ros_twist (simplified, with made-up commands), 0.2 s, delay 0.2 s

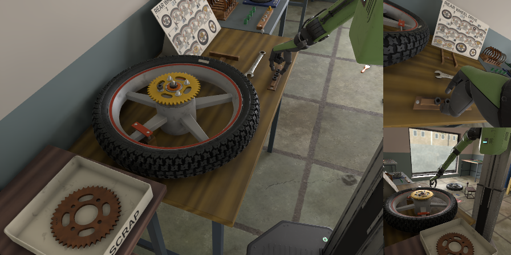R 209 -555 54, 9 13 -99, 81 -58 0, 15, tips 14 26 124, 15 68 126, 7 44 74, -10 40 66. Base. Camera 287 535 777, 19 -69 -70, -98 -21 -6

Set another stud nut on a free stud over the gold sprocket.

twist: {linear: {x: 0.006, y: 0.013, z: -0.014}, angular: {x: -0.35, y: 0.20, z: 0.28}}
gripper: {position: 0.015}
thumb: {thumb_x: 0.000, thumb_y: 0.000, thumb_z: 0.000}
index: {index_x: 0.000, index_y: 0.000, index_z: 0.000}
middle: {middle_x: 0.000, middle_y: 0.000, middle_z: 0.000}
ring: {ring_x: 0.000, ring_y: 0.000, ring_z: 0.000}
cmd_vel: {linear: {x: 0.000, y: 0.000}, angular: {z: 0.00}}
